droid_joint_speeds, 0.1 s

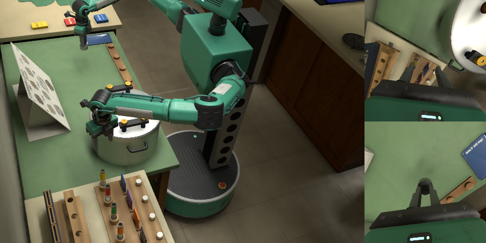R joints 100 74 -107 94 -88 82 -125, 554 -525 144, 0 0 -100, -57 -82 0, 21. L joints 121 43 -124 88 113 -79 -34, 649 305 265, 1 0 -100, -94 -34 0, 56. Torso joints 587. Base. Camera 852 1258 1392, -34 -61 -71, -92 37 12

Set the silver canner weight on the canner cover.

[0.06, -0.19, 0.18, 0.52, 0.03, 0.18, 0.71, 1.00, 0.00, 0.00, 0.00, 0.00, 0.00, 0.00, 0.00, 0.49, -0.001, 0.000, 0.000, 0.00]
